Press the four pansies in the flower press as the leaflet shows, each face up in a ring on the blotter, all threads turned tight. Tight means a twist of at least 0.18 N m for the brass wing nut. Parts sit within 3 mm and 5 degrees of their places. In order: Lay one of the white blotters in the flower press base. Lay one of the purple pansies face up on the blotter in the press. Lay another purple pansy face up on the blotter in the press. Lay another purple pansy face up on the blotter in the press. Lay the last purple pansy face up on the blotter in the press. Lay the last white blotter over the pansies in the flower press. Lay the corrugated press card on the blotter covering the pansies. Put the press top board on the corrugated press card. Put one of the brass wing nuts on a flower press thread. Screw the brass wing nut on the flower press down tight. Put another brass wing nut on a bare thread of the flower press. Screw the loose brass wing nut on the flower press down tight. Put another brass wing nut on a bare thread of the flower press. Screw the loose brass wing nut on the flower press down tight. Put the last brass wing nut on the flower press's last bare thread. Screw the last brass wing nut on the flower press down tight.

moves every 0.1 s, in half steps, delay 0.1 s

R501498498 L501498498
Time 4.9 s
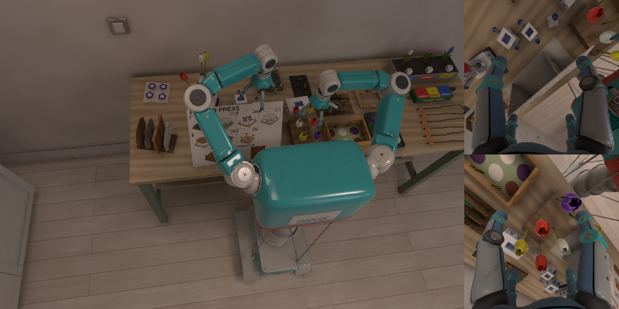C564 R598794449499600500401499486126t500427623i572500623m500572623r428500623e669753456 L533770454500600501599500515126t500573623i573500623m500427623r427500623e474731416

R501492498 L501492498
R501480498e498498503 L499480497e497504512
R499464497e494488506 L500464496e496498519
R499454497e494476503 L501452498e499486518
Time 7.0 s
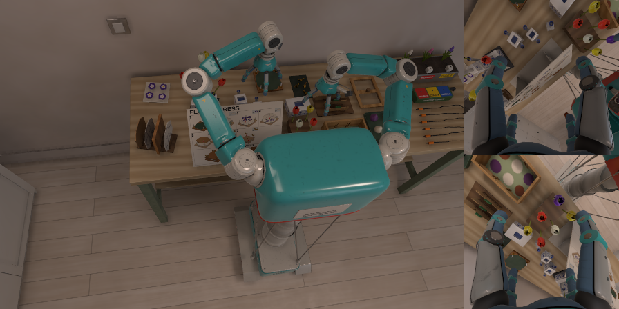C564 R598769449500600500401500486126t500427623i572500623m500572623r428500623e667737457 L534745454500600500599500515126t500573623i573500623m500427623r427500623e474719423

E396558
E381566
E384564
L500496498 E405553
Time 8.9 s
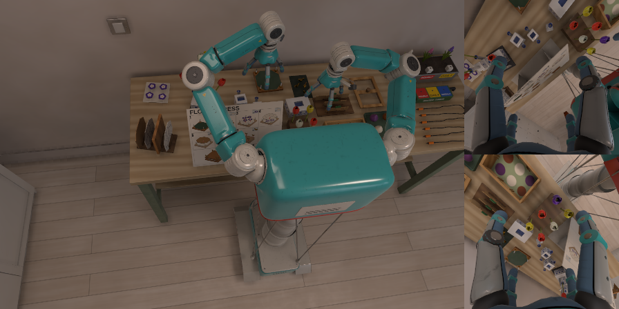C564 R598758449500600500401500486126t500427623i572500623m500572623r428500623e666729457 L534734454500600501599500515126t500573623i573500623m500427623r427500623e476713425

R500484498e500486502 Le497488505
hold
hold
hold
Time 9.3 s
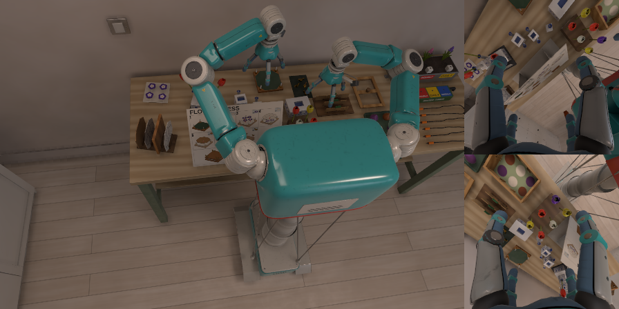C564 R598754449500600500401500486126t500427623i572500623m500572623r428500623e666725457 L533731454500600500599500515126t500573623i573500623m500427623r427500623e475710425

hold
hold
Li504500498r496500498
Li511500494r489500494
Li516500491r484500491
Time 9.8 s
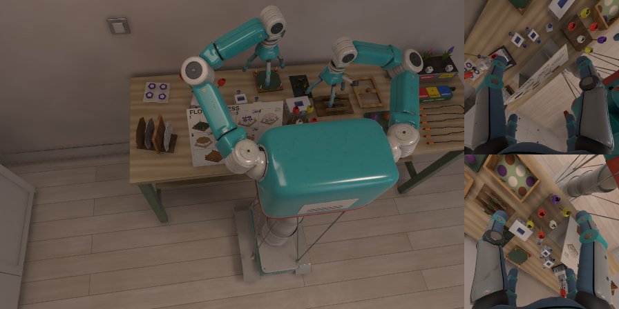C564 R598754449500600500401500486126t500427623i572500623m500572623r428500623e666725457 L534731454500600500599500515126t500573623i573500623m500427623r427500623e475709425

Li519500488r481500488
hold
L500496498i508500494r492500494
hold
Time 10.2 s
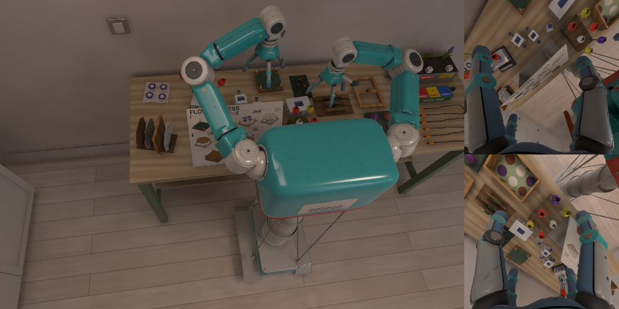C564 R598754449500600500401500486126t500427623i572500623m500572623r428500623e666725457 L534730454500600500599500515126t500573623i593500612m500427623r407500612e475709425

hold
hold
Rt500494497i506500497m500506497r494500497
Rt500483491i517500491m500517491r483500491
Rt500474482i527500482m500527482r473500482
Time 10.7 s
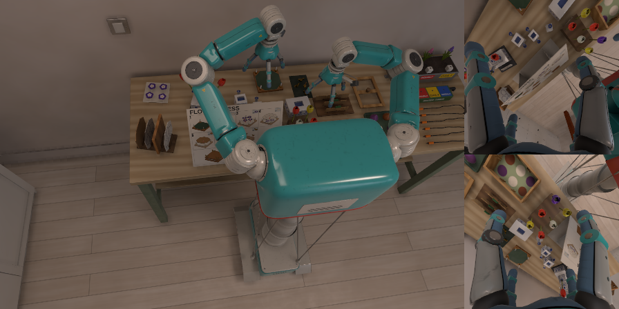C564 R598754449500600500401500486126t500420620i579500621m500579621r421500621e666725457 L533730454500600500599500515126t500573623i596500609m500427623r404500609e475709425

Rt500475480i526500479m500526479r474500479
Rt500484484i517500483m500517483r483500483
hold
hold
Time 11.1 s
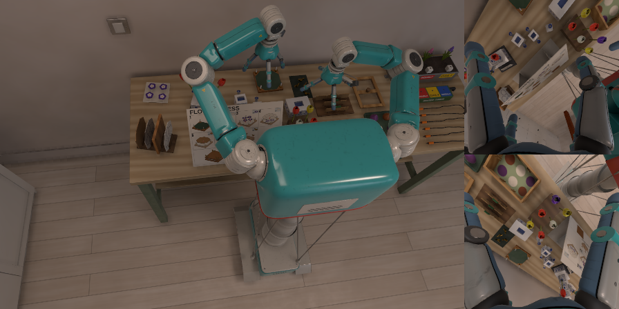C564 R598754449500600500401500486126t500397602i602500603m500602603r398500603e666725457 L533730454500600500599500515126t500573623i596500609m500427623r404500609e475709425

Rt500496496
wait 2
Rt500498497 B498500502
B492500506
B485500512
Rt500499499 B478500518
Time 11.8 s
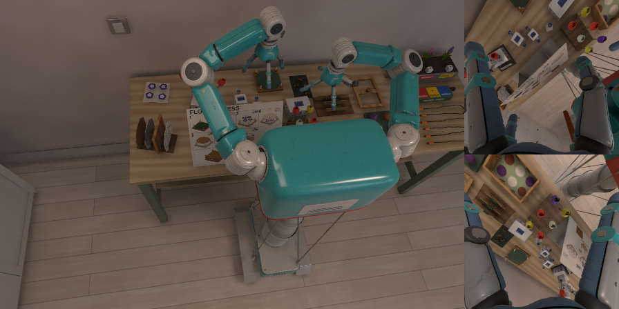C564 R598754447500600500401500485126t500396600i602500603m500602603r398500603e666725456 L533731452500600500599500516126t500573623i596500609m500427623r404500609e475709423

B471500524
L501496494 B464500531
B458501537
B453501542
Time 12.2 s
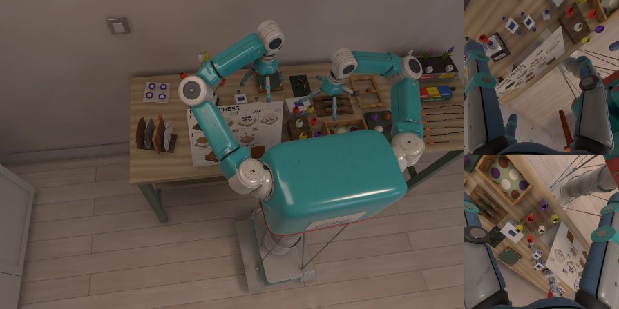C564 R595754432500600500402500478126t500396600i602500603m500602603r398500603e663725445 L531730432500600500597500523126t500573623i596500609m500427623r404500609e475709398

B447501550
L500496496 B442501557
R500496496 B438501564
B435501570
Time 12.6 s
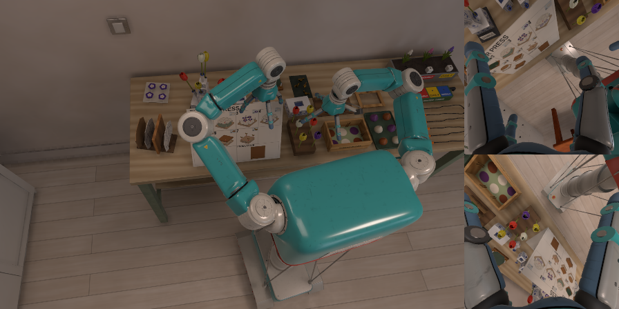C564 R594754408500600500405500468126t500396600i602500603m500602603r398500603e659725429 L530730401500600500594500533126t500573623i596500609m500427623r404500609e478709362

L500498496 B433501574
B431501578
B429501580
R500498498 B429501581
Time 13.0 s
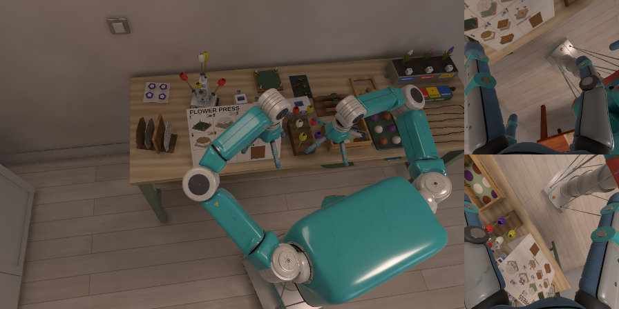C564 R594754383500600500410500456126t500396600i602500603m500602603r398500603e657725415 L531730368500600501589500545126t500573623i596500609m500427623r404500609e483709329

B430501582
B432501582
B434501581
B436501579
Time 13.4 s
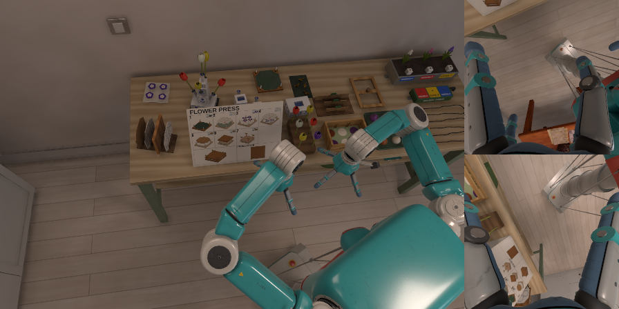C564 R598754351500600500419500441126t500395600i602500603m500602603r398500603e654725391 L539730325500600501580500560126t500573623i596500609m500427623r404500609e501709273

B439501578
B443502574
B447503571
B451503568
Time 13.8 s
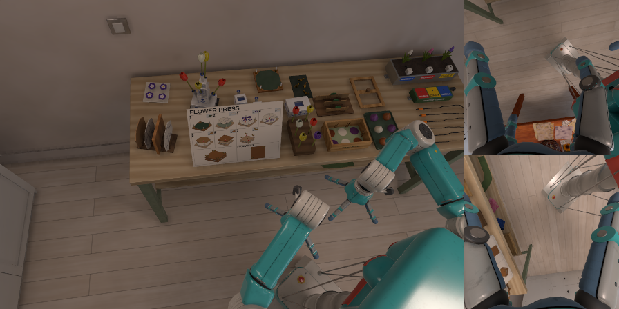C564 R604754330500600500427500431126t500395599i602500603m500602603r398500603e654725379 L548730297500600501572500569126t500573623i596500609m500427623r404500609e515709245

B457503563
R501498503 L501498503 B463504558
B470504553
B476505548
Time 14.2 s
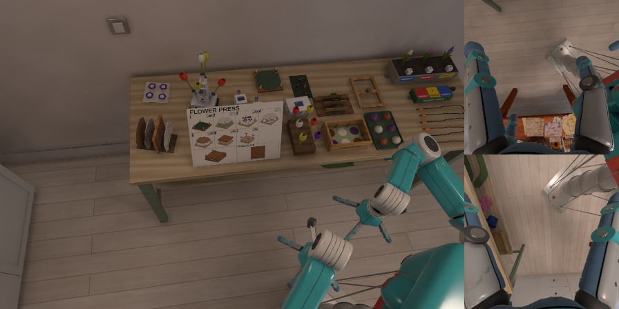C564 R610754315500600500434500425126t500395599i602500603m500602603r398500603e656725367 L558730277500600501565500576126t500573623i596500609m500427623r404500609e530709220

B483505542
B491506534
R500498500
hold
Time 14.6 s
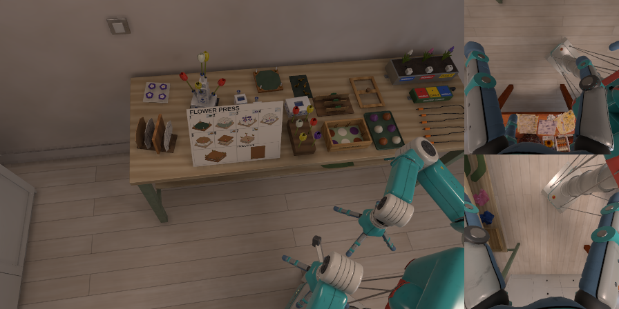C564 R609754308500600500440500420126t500395599i602500603m500602603r398500603e651725363 L560730266500600501559500581126t500573623i596500609m500427623r404500609e539709205

R502500504 L501498506
hold
hold
hold
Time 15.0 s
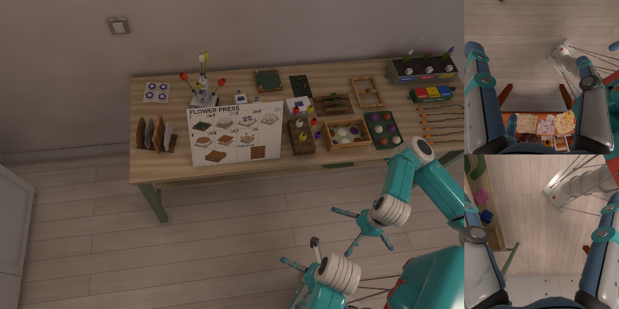C564 R609754308500600500441500420126t500395599i602500602m500602602r398500602e650725363 L560730266500600501559500581126t500573623i596500609m500427623r404500609e539709205

R497498501
hold
hold
hold
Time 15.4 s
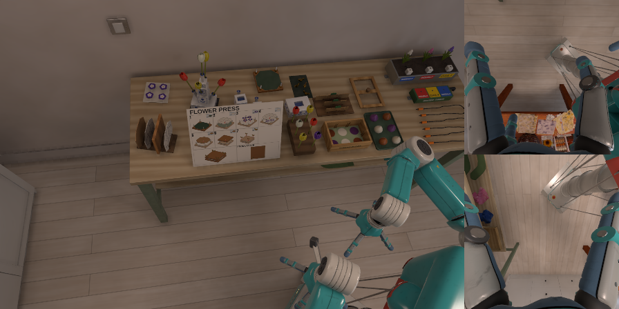C564 R609754308500600500441500420126t500395599i602500602m500602602r398500602e650725363 L560730266500600500559500581126t500573623i596500609m500427623r404500609e539709205

B501500500
B505500499
B512500499
B518500496
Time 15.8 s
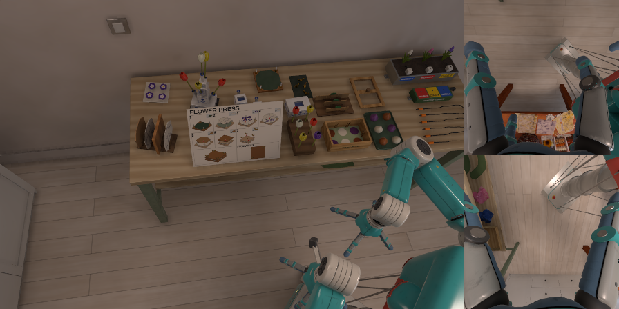C564 R607754309500600500441500419126t500395599i602500602m500602602r398500602e649725363 L559730266500600501558500581126t500573623i596500609m500427623r404500609e539709205

B524500490
B530500486
B536499484
B542499482
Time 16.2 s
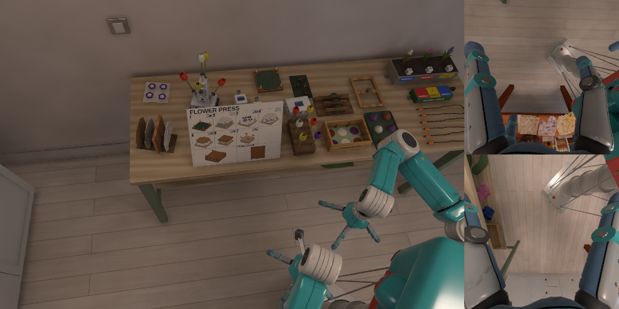C564 R597754315500600500442500419126t500395599i602500602m500602602r398500602e639725370 L549730272500600501557500582126t500573623i596500609m500427623r404500609e531709210

B548498480
B552497479
B557496481
B561495485
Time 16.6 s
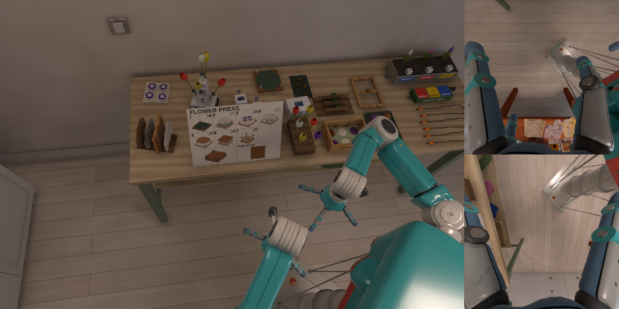C564 R582754329500600500439500421126t500395599i602500602m500602602r398500602e626725381 L532730288500600501560500580126t500573623i596500609m500427623r404500609e513709224

B564495488
B567494492
B569494496
B571494501
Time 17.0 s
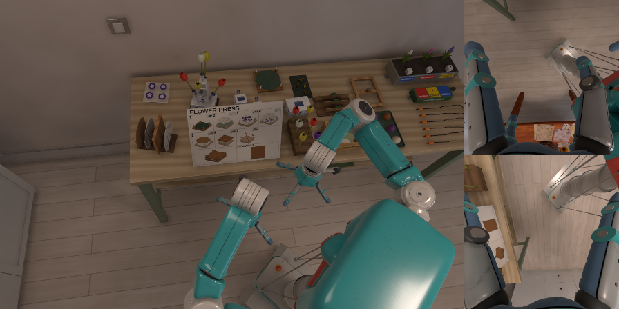C564 R560754352500600500435500424126t500395599i602500602m500602602r398500602e606725403 L508730314500600501564500576126t500573623i596500609m500427623r404500609e483709254

B572495504
B572495505
B572495506
B571496509
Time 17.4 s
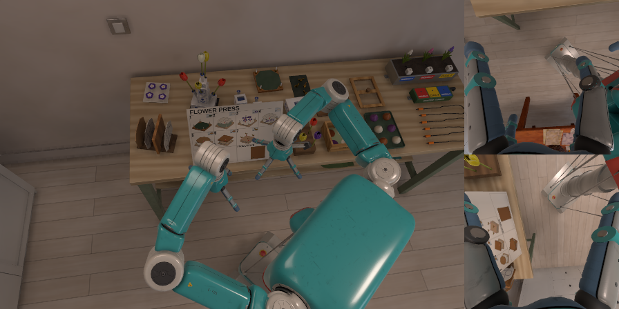C564 R541754371500600500432500427126t500395599i602500602m500602602r398500602e591725419 L488730335500600501567500574126t500573623i596500609m500427623r404500609e464709273

B570497513
B569497513
B567498511
B564499512
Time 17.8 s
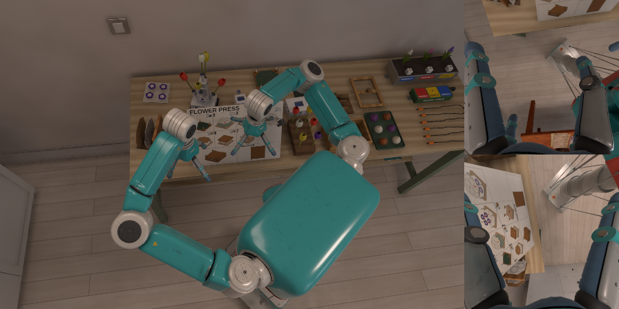C564 R518754395500600500430500428126t500395599i602500602m500602602r398500602e567725444 L464730360500600501569500572126t500573623i596500609m500427623r404500609e436709302

B561499511
B556499509
B552500509
B547500510
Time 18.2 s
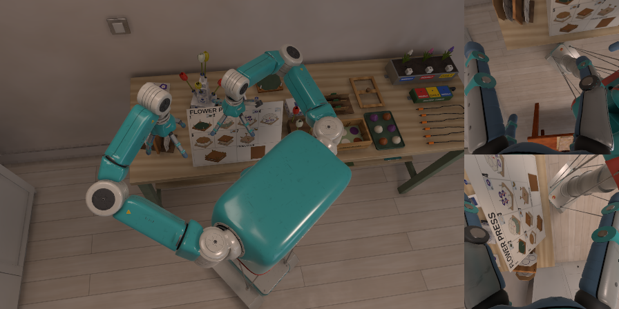C564 R502754413500600500429500429126t500395599i602500602m500602602r398500602e551725461 L447730379500600500570500572126t500573623i596500609m500427623r404500609e418709321

B541500509
B535500509
B529500510
B523500511
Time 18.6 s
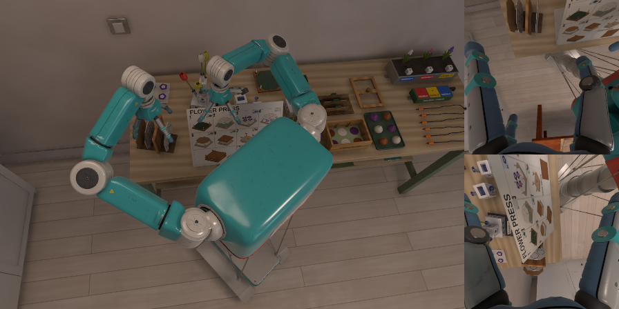C564 R492754424500600500429500430126t500395599i603500602m500603602r397500602e543725470 L437730390500600500571500571126t500573623i596500609m500427623r404500609e409709331

B516501511
B509501511
hold
hold
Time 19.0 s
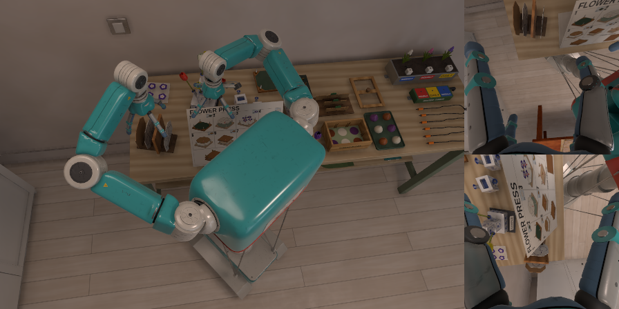C564 R487754428500600500430500429126t500395599i603500602m500603602r397500602e536725475 L432730393500600500569500572126t500573623i596500609m500427623r404500609e404709335

hold
hold
hold
R490490515496516503500t500504504i497500503m500497503r503500503e518478504 L492522512503506499500t500494500m500506500e496498489 B500500500
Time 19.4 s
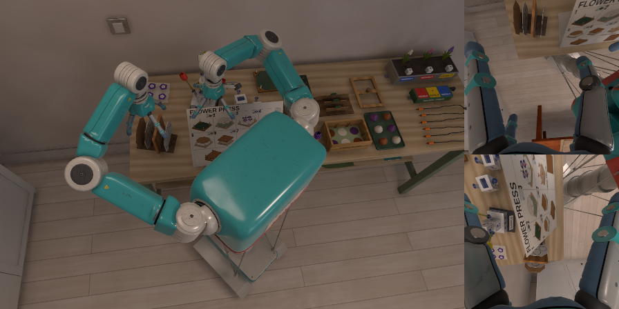C564 R487754427500600500430500428126t500395599i603500602m500603602r397500602e535725476 L432730392500600501569500572126t500573623i596500609m500427623r404500609e404709334

R484482528493536505500t500512510i490500508m500490508r510500508e536454509 L485550522506514501500t500488500m500512500e494500481
R481478535487560509500t500510508i491500507m500491507r509500507e546456511 L478574532511526501500t500488500m500511500e491504478
R480478537480580510500i496500503m500496503r504500503e545480513 L472590540515536501500t500491500m500511500e486526482
R478478536474590507500e542496514 L467598544518540500500t500494500m500511500e482552491
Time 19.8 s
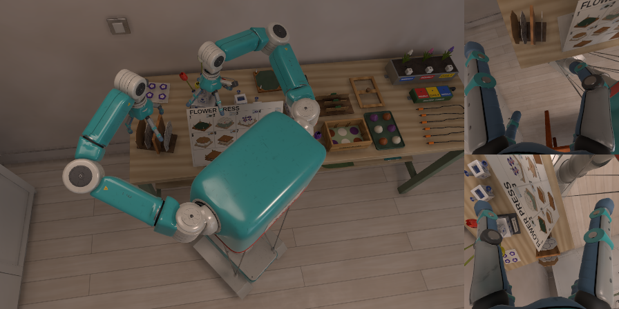C564 R482750434492599491407489465126t500410614i591500613m500591613r409500613e544718478 L427746399500600508581495558106t500559624i596500609m500440623r404500609e402711330

R478480536471592504500t500498496i502500497m500502497r498500497 L467602546519542502500t500495500m500511500
R478480536470592503500t500505503i514500486m500514486r486500486 L467602546520542505500t500495500m500511500
R481480535467592500500t500507505 L469600545520542505500t500494500m500511500
R483480536462590495500t500506504 L469598545519542507500t500493500m500511500
